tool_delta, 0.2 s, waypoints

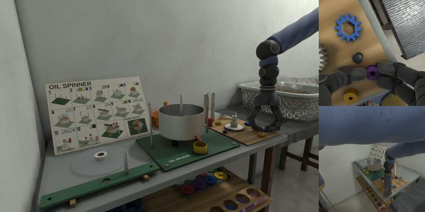R 472 341 789, -1 100 -9, 100 0 -9, 18, tips 0 -21 160, 15 19 161, -15 19 161. Base. Camera 353, -1 25 97, 100 4 0

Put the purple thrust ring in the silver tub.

R499499502500500500502t500500497i500501498m500501498 B500500500
